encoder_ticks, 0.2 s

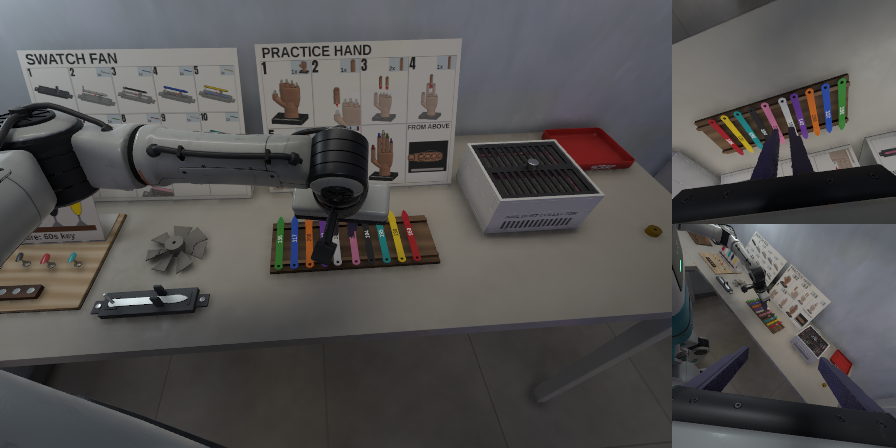R joints 78 120 -39 116 -34 80 -55, 300 -362 422, 54 55 -64, 83 -47 29, 128. L joints 76 32 -87 108 52 -88 88, 518 125 66, 42 9 -90, -20 98 0, 17. Torso joints 350. Base. Head 17 49. Camera 145 23 516, 63 20 -75, 29 -96 0
2930,3417,1605,3369,1666,2961,1417,128,2912,2410,1053,3273,2635,1046,3049,17,350,0,0,2048,2243,2601

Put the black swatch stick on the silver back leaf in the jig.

2931,3417,1604,3369,1667,2961,1416,128,2897,2307,1056,3175,2617,1011,3131,17,350,0,0,2048,2243,2601
